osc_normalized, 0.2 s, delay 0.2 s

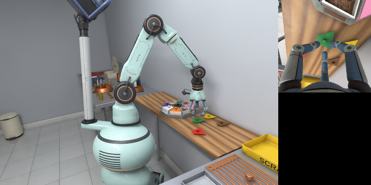R 154 -368 58, 0 -1 -100, 58 -81 1, 29, tips 0 -23 146, 20 11 146, -19 11 146. Camera -854 -420 512, 88 36 -29, 36 -93 -9

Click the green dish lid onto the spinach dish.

[0.003, 0.000, -0.101, 0.000, -0.001, 0.007, 0.59, 0.000, 0.000, 0.000, 0.000, 0.000, 0.000, 0.000, 0.000, 0.000]
